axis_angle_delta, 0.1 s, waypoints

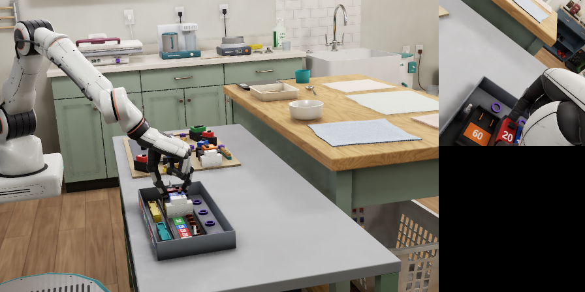R 518 -477 73, 2 2 -100, 100 2 2, 20, tips 22 39 176, 22 97 178, 9 64 89, -15 61 79, -31 59 72. Base. Camera 334 -1938 605, 21 94 -27, 97 -23 -5

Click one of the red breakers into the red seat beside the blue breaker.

position: -0.1 0.0 -1.7; rotation: -0.66 0.65 -0.36 0.9; gripper: 0.5; thumb: 0.1 1.3 -0.3; index: 0.2 -1.3 -0.2; middle: 0.0 -0.1 0.1; ring: 0.0 0.0 0.0; little: 0.1 0.0 0.0
base: 0.0 0.0 0.0
